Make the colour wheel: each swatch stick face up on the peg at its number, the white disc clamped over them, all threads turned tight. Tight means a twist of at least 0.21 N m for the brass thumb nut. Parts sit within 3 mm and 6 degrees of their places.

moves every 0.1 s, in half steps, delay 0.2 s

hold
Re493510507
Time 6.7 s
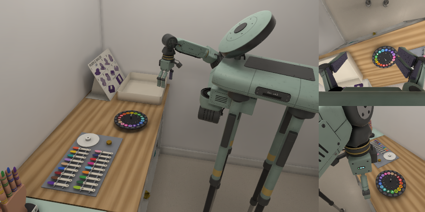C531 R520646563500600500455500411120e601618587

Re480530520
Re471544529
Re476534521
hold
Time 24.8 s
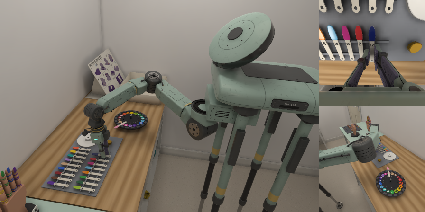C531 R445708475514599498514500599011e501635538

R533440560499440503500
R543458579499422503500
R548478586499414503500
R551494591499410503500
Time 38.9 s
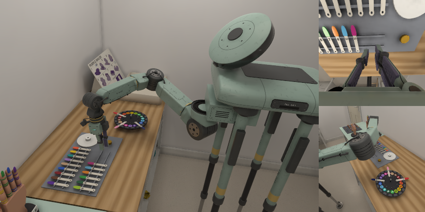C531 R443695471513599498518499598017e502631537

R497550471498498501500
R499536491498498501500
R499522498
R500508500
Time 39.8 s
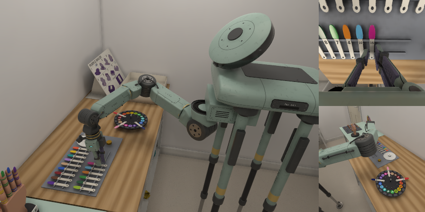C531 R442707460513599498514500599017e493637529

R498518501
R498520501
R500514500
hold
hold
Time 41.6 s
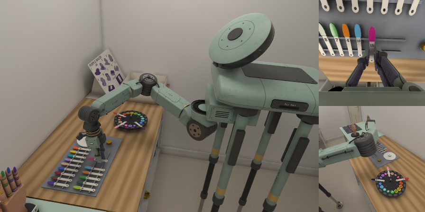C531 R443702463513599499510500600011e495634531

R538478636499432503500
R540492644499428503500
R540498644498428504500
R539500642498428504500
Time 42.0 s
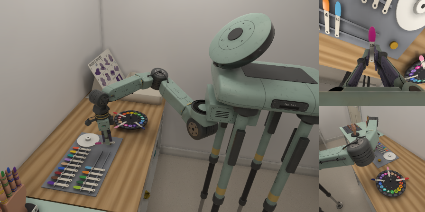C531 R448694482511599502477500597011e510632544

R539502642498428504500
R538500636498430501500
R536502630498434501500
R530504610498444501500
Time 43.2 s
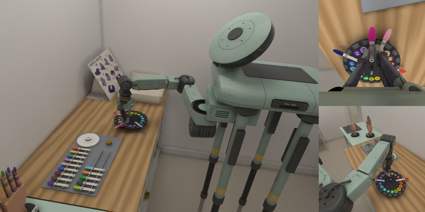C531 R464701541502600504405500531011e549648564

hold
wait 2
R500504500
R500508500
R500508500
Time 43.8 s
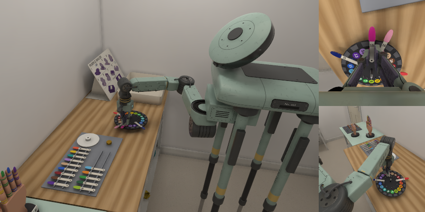C531 R464703541502600504405500531011e549649564

R500506500
R500504500
hold
hold
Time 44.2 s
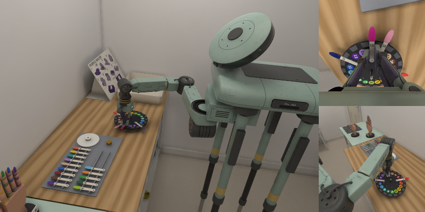C531 R464705541502600504405500531011e549649564

R501500502500500500505
hold
hold
hold
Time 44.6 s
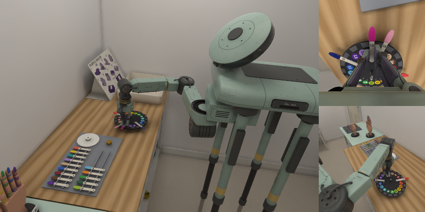C531 R464705541502600504405500531013e549650564

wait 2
R499494498
R499482496
R497466488500506500500
R493456476500512500500
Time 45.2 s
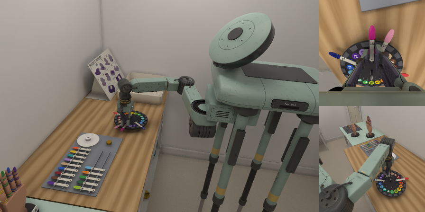C531 R464705541502600504405500531017e549649564

R485454445502526499500
R478460416502538499500
R471476392503548498500
R468492380503554498500
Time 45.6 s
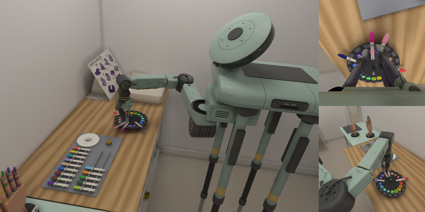C531 R463696535502600504408500540017e546644563

R466500373503558498500
R466500373502560499500
R466498373501560497500
R466500373501560497500
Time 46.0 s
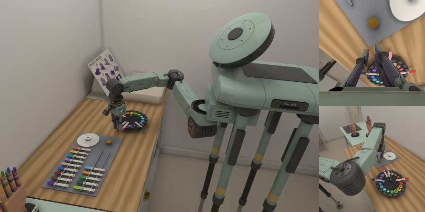C531 R456693511506600506428500570017e529638557

R467500375501558497500
R466500373501558497500
R467504378501556497500
R467514378501558497500
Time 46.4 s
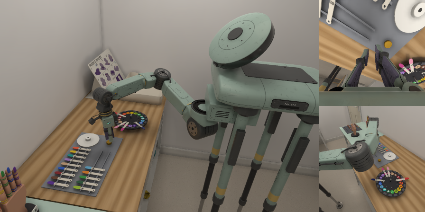C531 R450693485510599504464500593017e510633544

R472530393499550498500
R477544415499540498500
R485552445497526499500
R491552472498514501500
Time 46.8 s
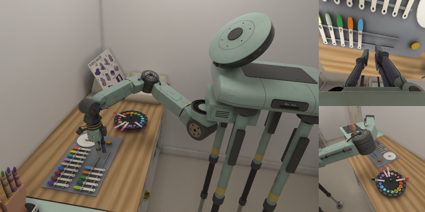C531 R444695463513599501498499600017e494632529

R497538492498506501500
R499522498
hold
hold
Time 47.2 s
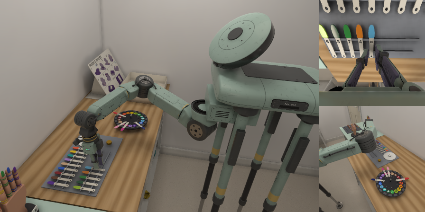C531 R441706453514599498515500599017e489636524

hold
hold
R500510500
R500520500
R500522500
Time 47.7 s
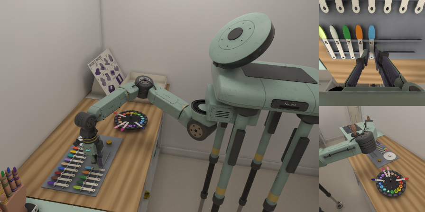C531 R441707453514599498515500599017e489637524

R499514498
hold
hold
R500504500500500500493
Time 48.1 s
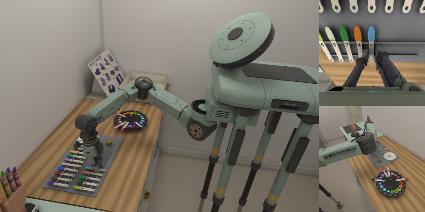C531 R441710453514599498515500599017e488638524

hold
hold
hold
hold
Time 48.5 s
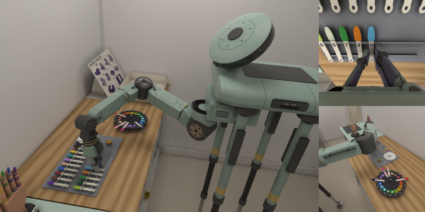C531 R441710453514599498515500599012e488638524

R501502497500500500497
hold
hold
hold
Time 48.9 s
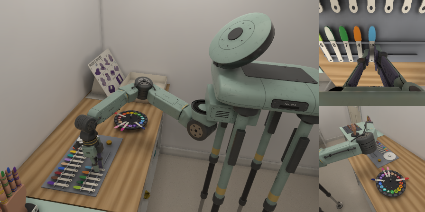C531 R441710453514599499515499599012e488638524

R500492500
R500480500498498501500
R504458509498490501500
R510442522500480500500e518482517
R522434548500460500500
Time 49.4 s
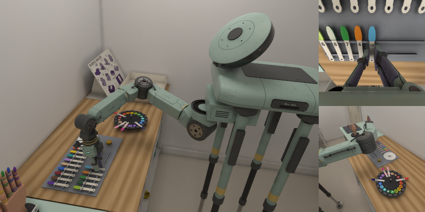C531 R441709453514599498514500599011e489637524

R533440572500440500500
R541458590499424503500
R546478599499414503500
R548492605500410500500
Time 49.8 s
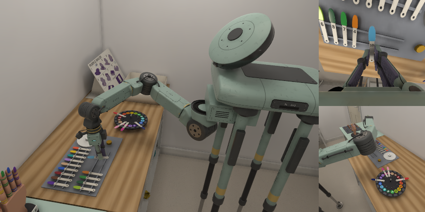C531 R445696462513599501487500599011e495633530

R549498607500408500500
R549502607498406501500
R549502607498406501500
R549500607498406501500
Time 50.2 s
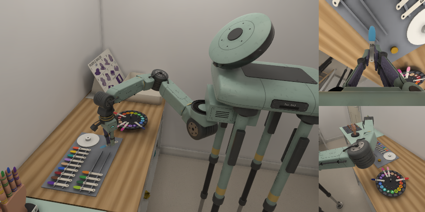C531 R455693483508599507431500573011e510635545

R548500605499408498500e611508548
R549500607499406498500e618504540
R550500604499406498500e616520533
R548500605497406499500e611542527
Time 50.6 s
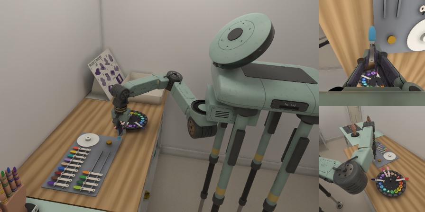C531 R465693505501600509401500515011e532640558

R548502605499406498500e609544519
R549500602499408498500e604512505
R549500602498408497500e598506500
R548500600501410497500e582518496
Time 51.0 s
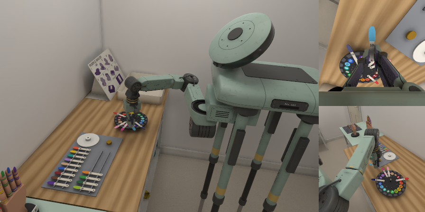C531 R475693527496600506413499451011e557646564

R544502595501412497500e564530496
R536504579501428497500e547524495
R528508561501444497500
R516522535502468499500
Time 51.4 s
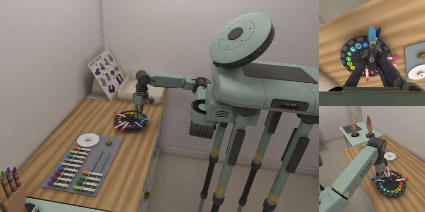C531 R485693547495600502459499409011e575650564

R507532514502486499500
R501538504
R500536500
R500526500
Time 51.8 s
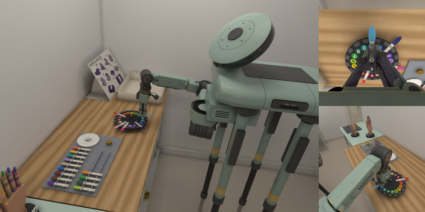C531 R489697556495600500485500401011e580654563

R500514500
R500506500
hold
hold
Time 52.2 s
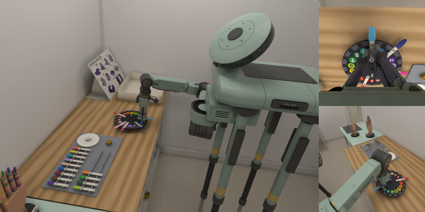C531 R489703556496600501485500401011e580657564

hold
R501504497500498500500
R501508497
R501510497
R500508500
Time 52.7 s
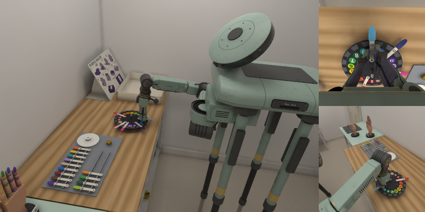C531 R489703556496600501486500401011e580657563

hold
hold
hold
R500500500500500500505
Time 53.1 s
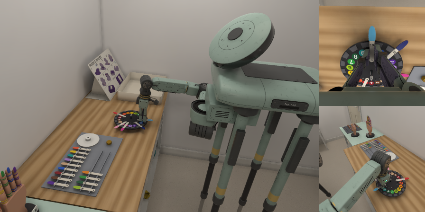C531 R489705556496600501486500401011e580658563

hold
hold
hold
hold
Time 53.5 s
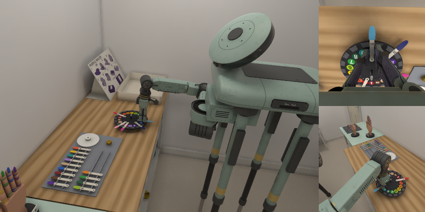C531 R489705556496600501486500401017e580658563

hold
R499492498
R498482497
R496468491500508500500
R490456478500520500500
R478454452501540502500
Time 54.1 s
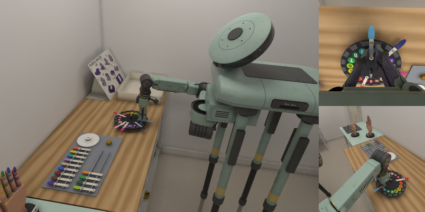C531 R489702555496600501486500401017e580657564

R466460427501558502500
R457476406501576502500
R454490398499584503500
R452500392499590503500
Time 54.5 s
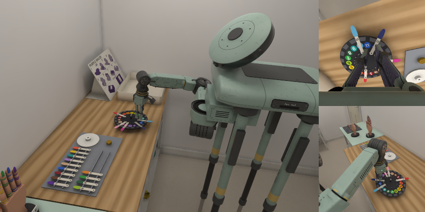C531 R483694544495600503455501411017e574650564

R452500392501590502500
R450500389501592502500
R451500391501590502500
R451500391501592502500
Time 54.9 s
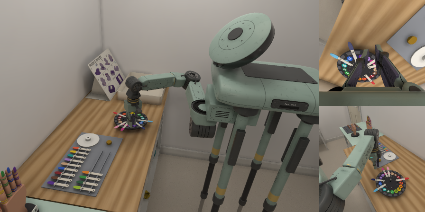C531 R474693522497600507411501454017e556641563

R452500395503590501500
R450500392503592501500
R451500391503592501500e390474439
R450500389503592501500e387504438
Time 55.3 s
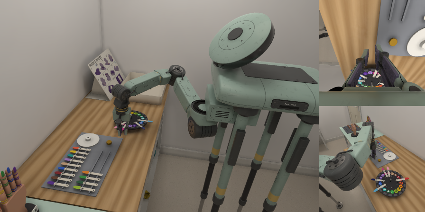C531 R464693499502600510401501517017e532631556

R452500392500590500500e400508437
R451500391500592500500e409496428
R454500394502590499500e421494425
R452504392502590499500e421520428
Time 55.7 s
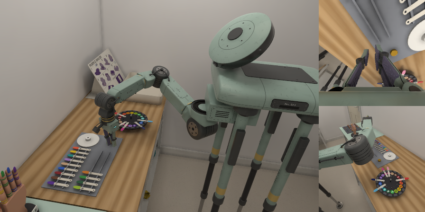C531 R455693479508599508427500568017e509629542

R452514395500586500500e429526429
R458530408500576500500
R467544426500564500500
R478552452498542501500
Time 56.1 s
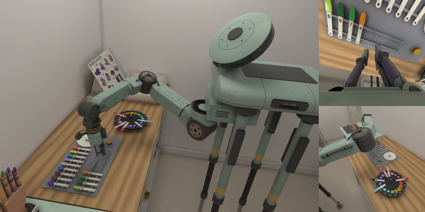C531 R444695454513599502488500599017e493631526

R489552476498522501500
R496538493
R500522500
hold
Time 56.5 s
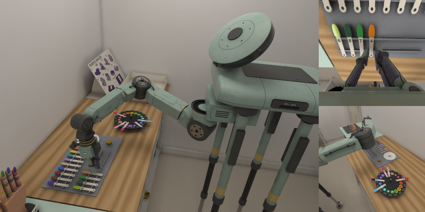C531 R440705445514599498514500599017e486635518

hold
R500500500
hold
hold
R499510498500502500500
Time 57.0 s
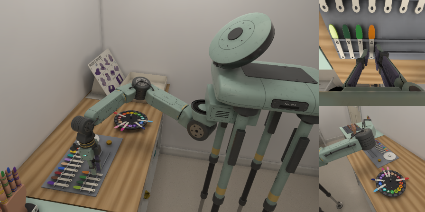C531 R440707445514599498514500599017e485636518

R499518498
R499518498
R500512500
R500506500
hold
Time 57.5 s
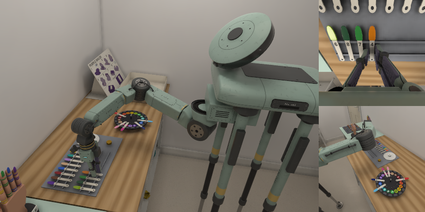C531 R440710445514599498515500599017e485637518

hold
R500504500500500500493
hold
R501504502500500500493
hold
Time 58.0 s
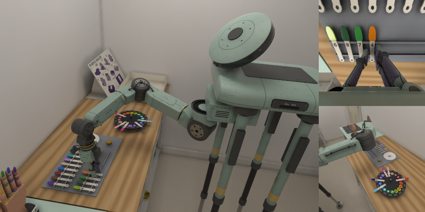C531 R440710445514599498515500599017e485637518

hold
hold
R500492500
R499480503
R502458513500502500500
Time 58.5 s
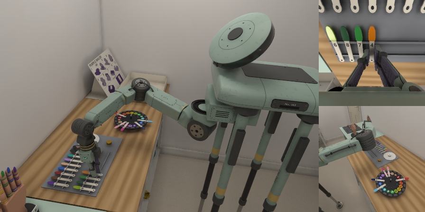C531 R440710445514599498515500599012e485638518

R506440530500506500500
R510432558501514502500
R515440588501520502500
R520460614501526502500
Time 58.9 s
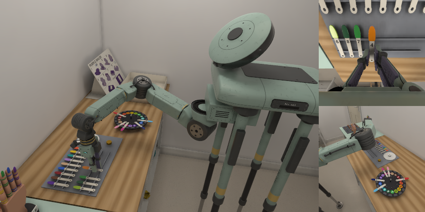C531 R440705447514599498516500599012e487633520

R525478628501530502500e577512591
R524492630501530502500e579530589
R523498636501530502500
R523500631501530502500
